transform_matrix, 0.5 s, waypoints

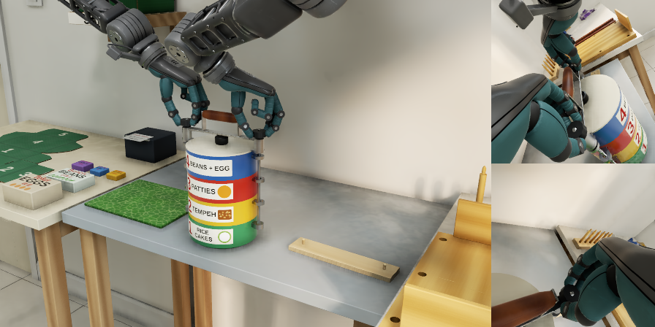R 65 -85 1010, 8 -10 -99, 67 -73 13, 20, tips 15 30 124, 24 65 125, 6 65 125, -10 44 55. L 62 92 1010, 4 -13 -99, -24 96 -13, 21, tips 16 -30 124, 23 -66 125, 6 -65 125, -10 -43 55. Base. Camera -814 -603 1294, 80 50 -33, 53 -85 0
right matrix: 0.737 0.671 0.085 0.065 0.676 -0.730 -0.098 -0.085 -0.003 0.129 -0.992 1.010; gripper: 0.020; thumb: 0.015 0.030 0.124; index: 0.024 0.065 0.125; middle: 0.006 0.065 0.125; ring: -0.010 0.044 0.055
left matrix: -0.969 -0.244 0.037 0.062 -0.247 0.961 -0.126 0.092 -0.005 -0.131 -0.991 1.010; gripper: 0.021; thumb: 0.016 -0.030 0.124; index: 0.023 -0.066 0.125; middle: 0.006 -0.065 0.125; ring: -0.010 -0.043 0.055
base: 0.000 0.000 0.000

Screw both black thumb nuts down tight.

right matrix: 0.387 0.914 0.123 0.066 0.922 -0.384 -0.049 -0.086 0.003 0.132 -0.991 1.015; gripper: 0.030; thumb: 0.015 0.025 0.124; index: 0.024 0.069 0.125; middle: 0.006 0.069 0.125; ring: -0.010 0.044 0.056
left matrix: -0.778 -0.625 0.063 0.061 -0.628 0.774 -0.076 0.090 -0.002 -0.099 -0.995 1.016; gripper: 0.030; thumb: 0.015 -0.025 0.124; index: 0.023 -0.070 0.126; middle: 0.006 -0.069 0.125; ring: -0.010 -0.043 0.056
